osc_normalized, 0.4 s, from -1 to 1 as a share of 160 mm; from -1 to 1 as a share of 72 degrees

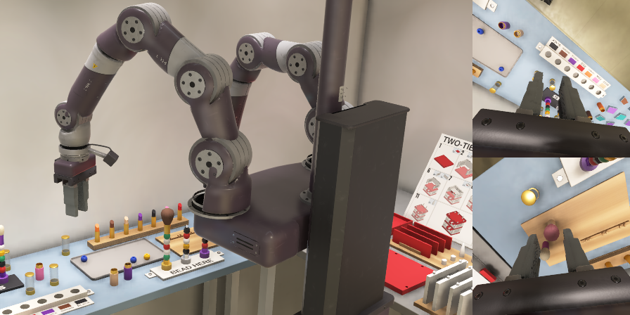R 404 -175 91, 0 1 -100, 41 91 0, 37. L 395 311 242, -1 0 -100, -34 94 0, 26. Base. Camera -883 1168 902, 64 -69 -33, -72 -69 5

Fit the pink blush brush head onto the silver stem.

[0.004, -0.006, -0.035, 0.000, 0.000, 0.000, 0.22, 0.000, 0.000, 0.000, 0.000, 0.000, 0.000, 0.44, 0.000, 0.000, 0.000]
